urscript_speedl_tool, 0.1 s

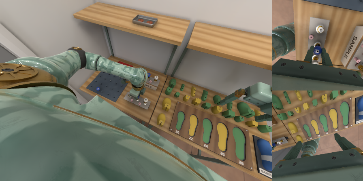R 402 339 113, 0 100 0, 84 0 -54, 110. L 9 548 282, 0 100 0, 51 0 86, 26. Base. Head 32 59. Camera 631, 0 86 51, 100 0 0

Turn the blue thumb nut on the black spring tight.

speedl(in_tool([0.000, 0.000, 0.000, 0.00, 0.00, 0.00]), a=5) # right
rq_move(0) # right
speedl(in_tool([-0.004, 0.002, 0.001, 0.00, 0.00, -1.05]), a=5) # left
rq_move(217) # left
set_base([0.000, 0.000, 0.00])
set_head([0.00, 0.00])
